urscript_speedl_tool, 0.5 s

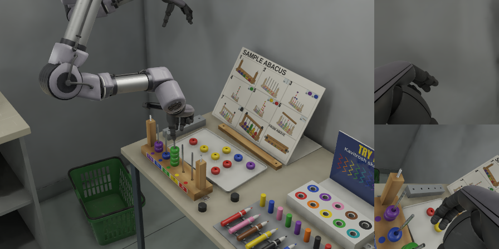R -40 911 1326, 0 100 0, 25 0 97, 41, tips 15 19 124, 23 75 125, 5 75 125, -11 40 62, -27 37 56. L -46 783 1965, 0 100 0, -93 0 -35, 96, tips 15 12 123, 26 -105 124, 5 -106 125, -16 -106 122, -40 -102 103. Base. Camera 1073, 0 55 83, 100 0 0

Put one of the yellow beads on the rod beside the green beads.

speedl(in_tool([-0.078, 0.146, 0.119, 0.00, 0.00, 0.18]), a=5) # right
rq_move(143) # right
set_thumb([0.000, 0.000, 0.000]) # right
set_index([0.000, 0.000, 0.000]) # right
set_middle([0.000, 0.000, 0.000]) # right
set_ring([0.001, 0.001, 0.004]) # right
set_little([0.000, 0.001, 0.002]) # right
speedl(in_tool([0.000, 0.000, 0.000, 0.00, 0.00, 0.00]), a=5) # left
rq_move(0) # left
set_thumb([0.000, 0.000, 0.000]) # left
set_index([0.000, 0.000, 0.000]) # left
set_middle([0.000, 0.000, 0.000]) # left
set_ring([0.000, 0.000, 0.000]) # left
set_little([0.000, 0.000, 0.000]) # left
set_base([0.000, 0.000, 0.000])
